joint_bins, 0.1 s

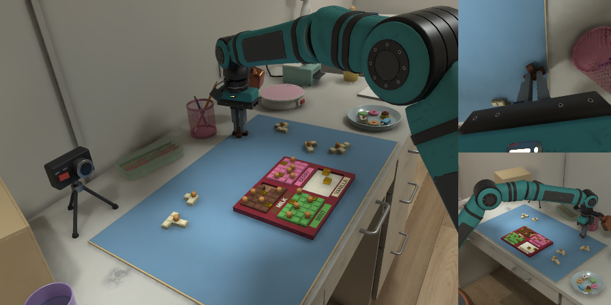R joints 21 34 71 0 74 57, 911 -334 30, 0 0 -100, 98 20 1, 10. Camera 261 430 527, 59 -64 -50, -77 -64 -9

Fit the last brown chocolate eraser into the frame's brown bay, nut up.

128 128 127 128 130 128 0
